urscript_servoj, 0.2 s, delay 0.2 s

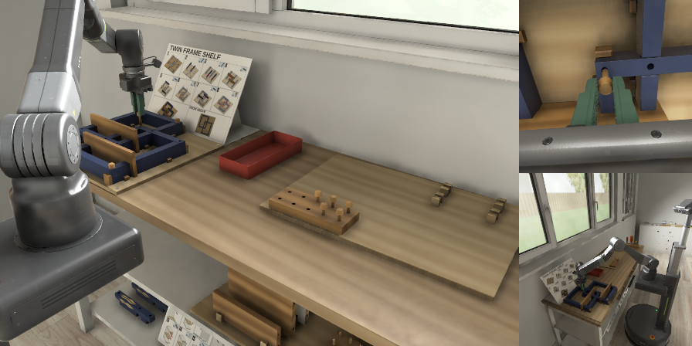R joints -45 62 50 0 68 45, 583 431 111, 0 0 -100, 1 -100 0, 15. Torso joints 475. Base. Camera -284 -813 609, 69 58 -44, 64 -77 0
servoj([-0.7854, 1.0889, 0.8693, 0.0003, 1.1813, 0.7784])
rq_move(220)
set_torso([0.475])
set_base([0.000, 0.000, 0.0000])

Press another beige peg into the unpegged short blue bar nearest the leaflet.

servoj([-0.7870, 1.1128, 0.8806, -0.0003, 1.1399, 0.7801])
rq_move(255)
set_base([0.000, 0.000, -0.0005])
